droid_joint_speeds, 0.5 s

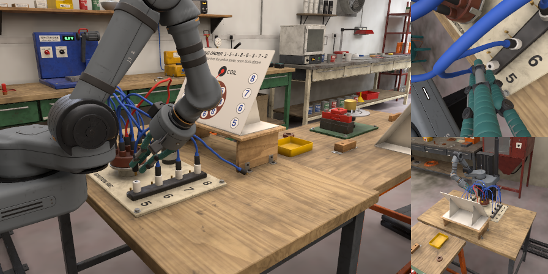R joints 59 -55 26 136 35 64 -148, 331 43 114, -25 66 -71, 94 -1 -33, 20. Torso joints 732. Base. Camera -45 -748 446, 58 76 -29, 79 -61 -1

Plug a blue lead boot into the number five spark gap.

[0.00, 0.00, 0.01, 0.00, 0.01, -0.01, 0.00, 1.00, 0.000, 0.000, 0.000, 0.000]
